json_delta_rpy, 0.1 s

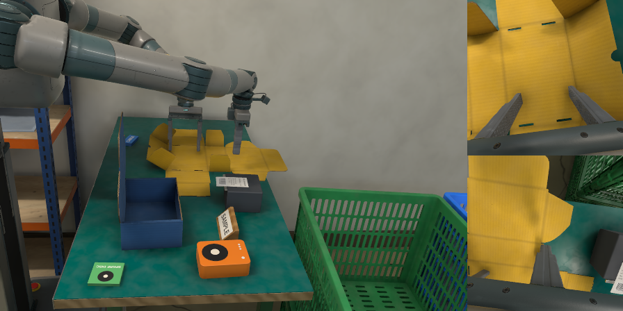R 676 146 91, -1 1 -100, -8 -100 -1, 0. L 508 329 18, -2 -29 -96, -100 7 0, 99. Base. Camera 358 -1138 695, 21 88 -43, 98 -19 9

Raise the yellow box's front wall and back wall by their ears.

{"right": {"position": {"x": 0.3, "y": 0.0, "z": -7.4}}}
